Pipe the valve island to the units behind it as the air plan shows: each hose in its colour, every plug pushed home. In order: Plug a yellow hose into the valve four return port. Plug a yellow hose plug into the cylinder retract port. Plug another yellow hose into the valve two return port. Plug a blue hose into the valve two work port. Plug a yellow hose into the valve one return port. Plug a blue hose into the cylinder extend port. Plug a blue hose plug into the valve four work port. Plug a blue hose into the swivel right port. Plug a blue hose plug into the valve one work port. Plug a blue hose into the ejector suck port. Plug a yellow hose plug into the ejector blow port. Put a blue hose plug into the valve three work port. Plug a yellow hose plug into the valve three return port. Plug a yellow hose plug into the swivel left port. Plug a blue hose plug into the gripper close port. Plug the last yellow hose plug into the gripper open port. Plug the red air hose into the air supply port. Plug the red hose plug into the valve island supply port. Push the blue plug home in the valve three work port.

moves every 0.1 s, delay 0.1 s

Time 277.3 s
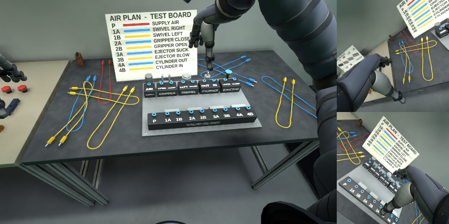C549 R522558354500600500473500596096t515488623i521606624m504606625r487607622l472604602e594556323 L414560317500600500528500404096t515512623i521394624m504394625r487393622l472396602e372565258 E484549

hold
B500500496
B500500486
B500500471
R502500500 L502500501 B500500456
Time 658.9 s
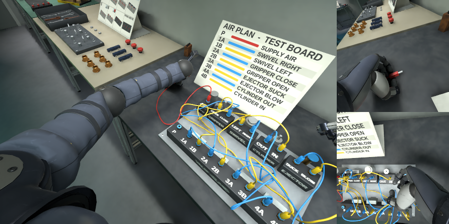C549 R592585310424563516564571527007t517532607i518563607m507544574r490540566l478539560e634562221 L508635420524593529578500437012t518473606i517433608m506457574r490460566l479461560e456585336 E526549

Lt500495500i500505500
hold
Li501505500
Li501505500
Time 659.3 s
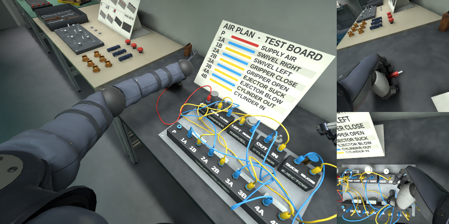C549 R592585310424563516564571527007t517532607i518563607m507544574r490540566l478539560e634562221 L508635420524593529578500437007t518469606i518437608m506457574r490460566l479461560e456585336 E526549

Lt500499500i501505500
Lt500498500i500505500
Lt500497500i499500500
L500499500t500497498i500504498l500500499
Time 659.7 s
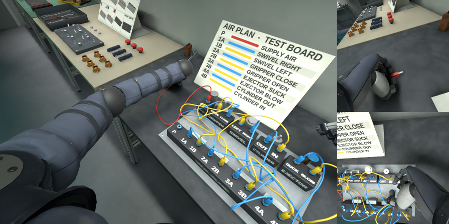C549 R592585310424563516564571527007t517532607i518563607m507544574r490540566l478539560e634562221 L508635420524593529578500437003t518467606i518442608m506457574r490460566l479461560e456585336 E526549

L500497500t501491495i502510494m500500497r500500497l501500498
L500493500t502485491i504516489l501500497
L500489500501500501500t502487493i503514492m500500497r500500497
L500485499502502503500t501490495i502511495m500500497r500500497l501500497
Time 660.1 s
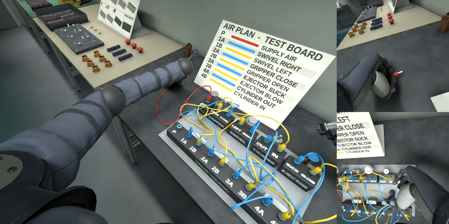C549 R592585310424563516564571527007t517532607i518563607m507544574r490540566l478539560e634562221 L508633420523593529578500437000t518465605i519443607m506457571r490460563l479461557e456585336 E526549

L501481497503506506500t500493497i501508497m500500497r500500497
L502474495505510509500m500500497r500500497l501500498e487490504
L502469492507514511500m500500497r500500497l500500498e482488505
L504469488509518513500m500500497l500500498e477490503
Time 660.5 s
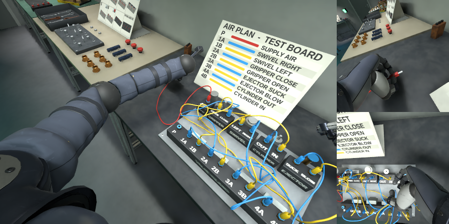C549 R592585310424563516564571527007t517532607i518563607m507544574r490540566l478539560e634562221 L508624418517593533570512429000t518465606i518443608m506457567r490460560l480461555e453582337 E526549

L505474483509522514500t500492496i502509495m500500497r500499497l500499498e474492502
L506478480510524514500t500490495i502510494m500499498e471493500
L505481478511525513500t501488493i503512492m500499498l500499499e468493498
L504484477511526512500t501486492i503513491r499499499l500499499e466493496
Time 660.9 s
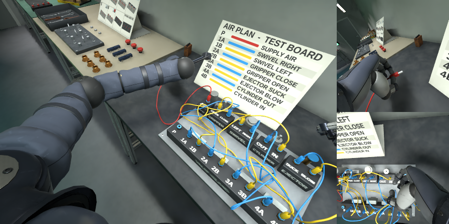C549 R592585310424563516564572527007t517532607i518563607m507544574r490540566l478539560e634562221 L510613411510590542539535415001t518465606i518443608m506456564r491459557l479460552e442578338 E526549

L504485477511527511500t501485491i503515490m500499499e466491495
L504486476511527510500t502483490i504517488r499499499l500499499e464491493
L504486476510528509500r500498499e464489492
L503487476509529508500e464487490
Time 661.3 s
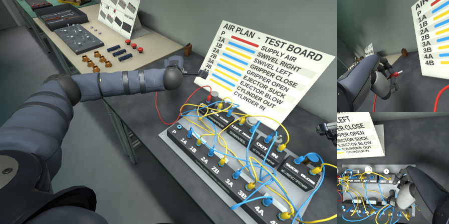C549 R592585310424563516564571527007t517532607i518563607m507544574r490540566l478539560e634562221 L512606401515584552496553415001t518465606i519443608m506455563r490458556l478459551e427575336 E526549

L502487476508529507500l500499500e464485488
L501487476508529507500e466484487
L501488476507529506500
L501488476507530506500
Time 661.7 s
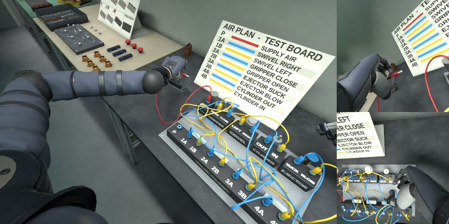C549 R592585310424563516564571527007t517532607i518563607m507544574r490540566l478539560e634562221 L514600391528580554456560433001t518465606i518443608m506455563r490457556l478458551e413569331 E526549

L501488477508530506500
L501488478509529506500
L501489478508529505500
L501490478509530505500
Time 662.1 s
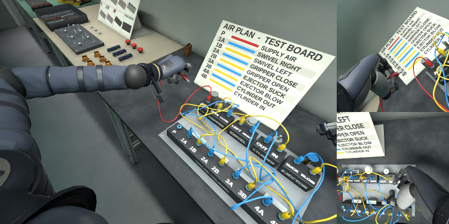C549 R592585310424563516564571527007t517532607i518563607m507544574r490540566l478539560e634562221 L515596380542577548428560466001t518465606i518443608m506455563r490457556l478458551e402562326 E526549

L500490478510530504500
L499490479510529504500
L499491480511528504500e504469502
L499492481512528504500
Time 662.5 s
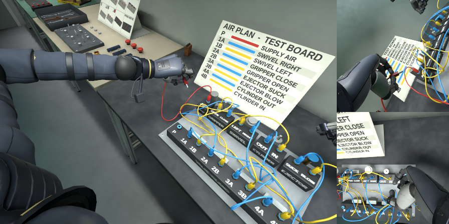C549 R592585310424563516564571527007t517532607i518563607m507544574r490540566l478539560e634562221 L515591370556573538418557510001t518465606i518443608m506455563r490457556l478458551e399549324 E526549

L498495481512528503500
L498495481513528502500
L498495481514528501500
L498496482515527499500
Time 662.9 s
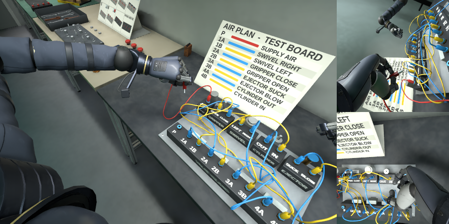C549 R592585310424563516564571527007t517532607i518563607m507544574r490540566l478539560e634562221 L515589360567569527430548553001t518465606i518443608m506455563r490457556l478458551e401543325 E526549

L498497483515527497500
L497498484515527496500
L497498485515527495500t501484491i504517487
L497500485514526493500e514499509
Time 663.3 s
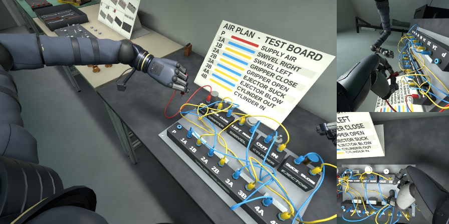C549 R592585310424563516564571527007t517532607i518563607m507544574r490540566l478539560e634562221 L514588352578561513460534585001t518465606i518443608m506455563r490457556l478458551e404543328 E526549

L498501485513526491500
L498503485512527490500
L498506485511527489500
L498511486509526488500
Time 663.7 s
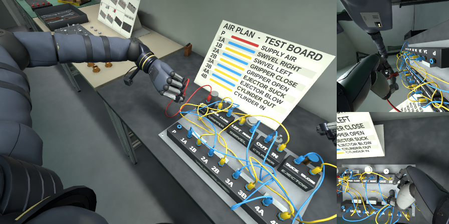C549 R592585310424563516565571527007t517532607i518563607m507544574r490540566l478539560e634562221 L513588345586549490501518598001t518465606i518443608m506455563r490457556l478458551e411544332 E526549

L498516487508525487500
L499524489506522488500
L500531491504518491500e524514510
L500533494502512494500t501486493i504516489
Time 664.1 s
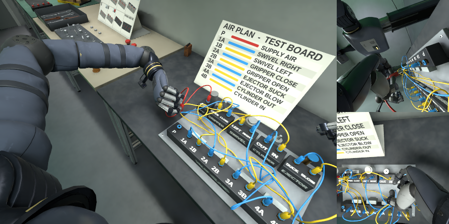C549 R592585310424563516565571527007t517532607i518563607m507544574r490540566l478539560e634562221 L512596338586536464536505593001t518465606i518443608m506455563r490457556l478458551e420550337 E526549

L500530497501507496500t500491496i503512492m500500499l500500499
L499523498501504498500t499494498i502509494
L499515498501503499500
L500507499
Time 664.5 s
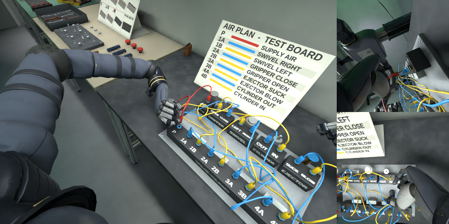C549 R592585310424563516565571527007t517532607i518563607m507544574r490540566l478539560e634562221 L512607337584531456546501589001t518465606i518443608m506455562r490457556l478458550e427556339 E526549

Lt500494497m500500501l501500501
hold
hold
hold
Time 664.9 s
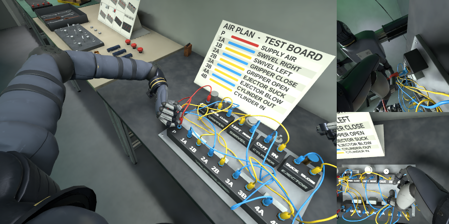C549 R592585310424563516564571527007t517532607i518563607m507544574r490540566l478539560e634562221 L512609336584532455547501588001t517466606i519444608m506455562r490457556l478458551e428557339 E526549

L499502501501500499500
L499505501502500499500
L499506501
L500505500
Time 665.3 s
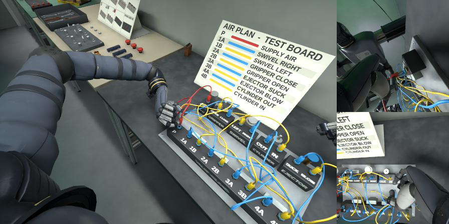C549 R592585310424563516564571527007t517532607i518563607m507544574r490540566l478539560e634562221 L512610337584532456547499588001t517466606i519444608m506455563r490457556l478458551e427557339 E526549

L500505500
L500505500
L499504500
L498503501
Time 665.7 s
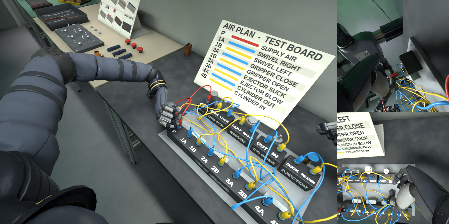C549 R592585310424563516564571527007t517532607i518563607m507544574r490540566l478539560e634562221 L512612337584531456547499588001t517466606i519444608m506455563r490457556l478458551e428558339 E526549

L498504501502500503500t501491496i502509494
L499505501503500506500t501489495i502511493
L499506501504499508500t502487493i503513491
L500506502505499508500t503485492i502515490
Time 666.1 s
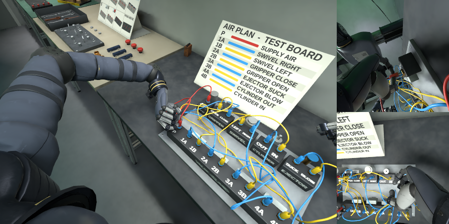C549 R592585310424563516564571527007t517532607i518563607m507544574r490540566l478539560e634562221 L511613337582537457547499588002t516466607i522443608m506455563r490457556l478458551e428558340 E526549

L499508503504500507500t504484491i501517488
L499509502503500506500t505483490
L499510502502500504500i504517488
L499510502
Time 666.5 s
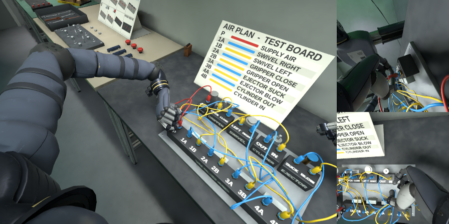C549 R592585310424563516564571527007t517532607i518563607m507544574r490540566l478539560e634562222 L511615338579546459547498588001t515465606i518443608m506455563r490457556l478458551e429556340 E526549

L500510502
L500508502
L499507502
hold
